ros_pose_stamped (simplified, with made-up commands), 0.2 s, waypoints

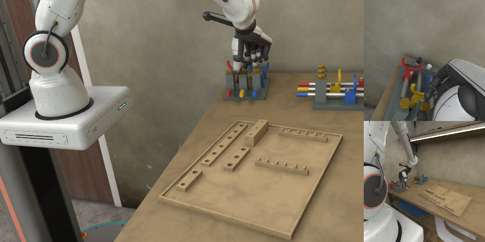R 500 410 97, -18 3 -98, 20 98 -1, 14, tips 25 41 154, 24 93 157, 9 61 101, -14 57 88, -31 57 78. Base. Camera 798 -848 541, -36 83 -42, 93 34 -13
pose: {position: {x: 0.4997, y: 0.4096, z: 0.0972}, orientation: {x: -0.099, y: -0.991, z: -0.004, w: 0.093}}
gripper: {position: 0.0140}
thumb: {thumb_x: 0.0246, thumb_y: 0.0413, thumb_z: 0.1541}
index: {index_x: 0.0242, index_y: 0.0927, index_z: 0.1566}
middle: {middle_x: 0.0090, middle_y: 0.0606, middle_z: 0.1006}
ring: {ring_x: -0.0138, ring_y: 0.0573, ring_z: 0.0878}
little: {little_x: -0.0307, little_y: 0.0568, little_z: 0.0783}
base: {forward: 0.0000, left: 0.0000, turn_left: 0.000}

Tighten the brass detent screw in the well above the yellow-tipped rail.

pose: {position: {x: 0.5003, y: 0.4099, z: 0.0968}, orientation: {x: 0.075, y: -0.992, z: 0.012, w: 0.102}}
gripper: {position: 0.0142}
thumb: {thumb_x: 0.0251, thumb_y: 0.0408, thumb_z: 0.1541}
index: {index_x: 0.0243, index_y: 0.0918, index_z: 0.1566}
middle: {middle_x: 0.0085, middle_y: 0.0615, middle_z: 0.1045}
ring: {ring_x: -0.0138, ring_y: 0.0572, ring_z: 0.0907}
little: {little_x: -0.0297, little_y: 0.0558, little_z: 0.0840}
base: {forward: 0.0002, left: 0.0000, turn_left: -0.001}
